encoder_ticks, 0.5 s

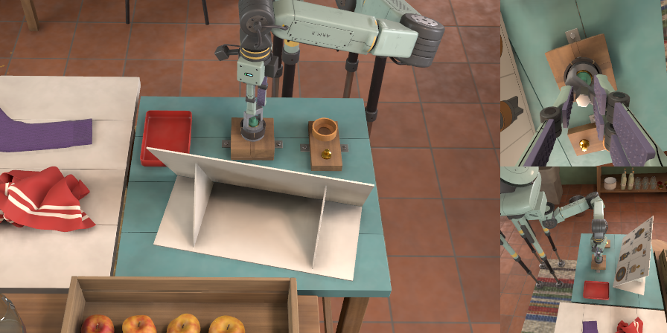R joints -10 107 71 99 70 105 21, 576 -318 139, 0 0 -100, -91 42 0, 22. Torso joints 545. Camera 1653 -476 1225, -63 9 -77, 12 99 1
1932,3264,2857,3170,2841,3244,2283,22,545

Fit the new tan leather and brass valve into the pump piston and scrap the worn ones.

1933,3260,2857,3171,2845,3246,2950,22,546
